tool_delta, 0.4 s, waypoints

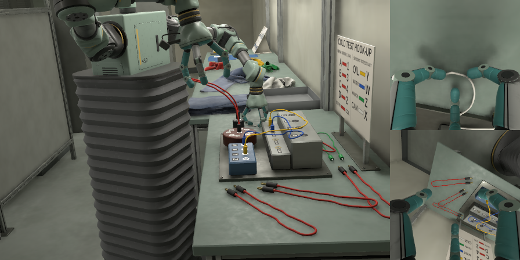R 17 196 1098, 21 97 -16, 15 13 98, 100, tips 0 -58 147, 50 29 147, -50 29 146. L 243 554 1796, 0 100 0, 72 0 70, 42, tips 0 33 132, 24 -14 132, -24 -14 132. Base. Camera 561, -2 29 96, 100 8 0

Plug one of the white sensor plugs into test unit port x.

R500500500500500500501t500500500i500500500m500500500 L519484429500500500502t500498501i502499500m498499500 B500500500
